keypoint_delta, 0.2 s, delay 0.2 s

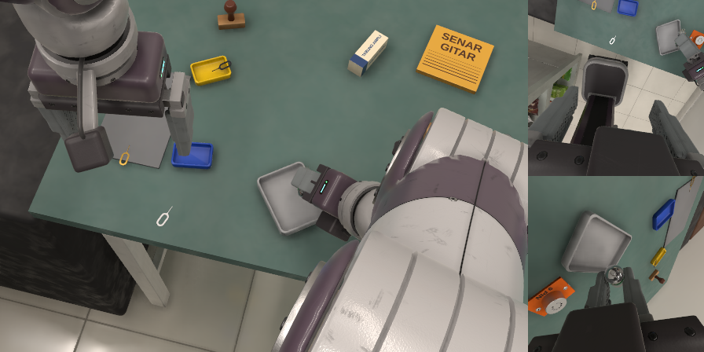R 65 756 344, -42 71 57, -78 -60 18, 21. L -125 491 274, 0 100 0, 100 0 -8, 94. Camera 821, 0 91 42, 100 0 0

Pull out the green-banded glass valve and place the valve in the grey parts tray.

R486514506474479507503520473 L500500500500500500500500500
